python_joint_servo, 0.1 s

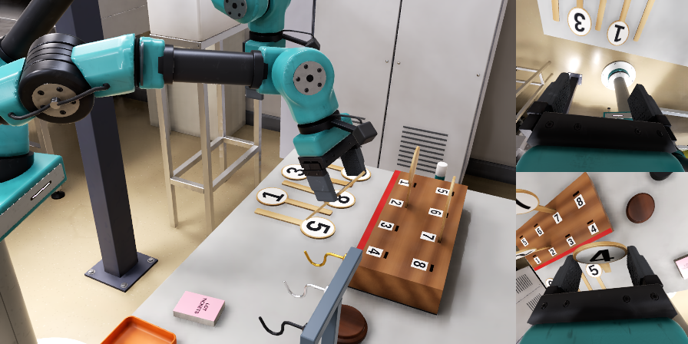R joints -19 68 36 -33 64 58, 895 -63 207, 39 -7 -92, -49 -86 -14, 74. L joints -11 38 77 -21 70 7, 703 227 252, 0 0 -100, -22 -97 0, 94. Camera 923 -794 648, -19 84 -51, 97 23 0
right.servo_j([-0.335, 1.189, 0.625, -0.580, 1.116, 1.013])
right.gripper.move(0.074)
left.servo_j([-0.198, 0.666, 1.352, -0.366, 1.219, 0.116])
left.gripper.move(0.094)

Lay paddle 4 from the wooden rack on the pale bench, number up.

right.servo_j([-0.319, 1.168, 0.642, -0.452, 1.203, 1.019])
right.gripper.move(0.069)
